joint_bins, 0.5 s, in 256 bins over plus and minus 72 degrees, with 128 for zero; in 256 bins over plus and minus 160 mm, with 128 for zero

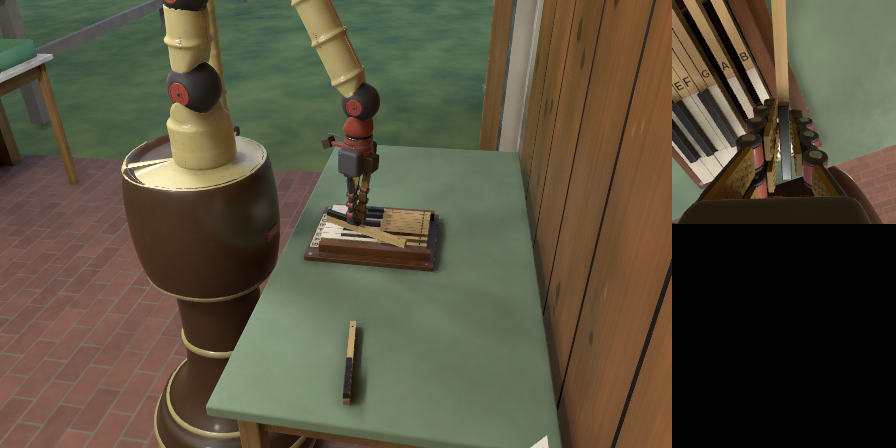R joints 3 4 39 110 -2 31 10, 441 -29 945, -6 -2 -100, -20 -98 3, 10. Torso joints 281. Base. Camera 832 -1145 1640, -31 80 -52, 94 35 -3

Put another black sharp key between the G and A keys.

113 136 127 120 125 130 115 0 128 128 128 128
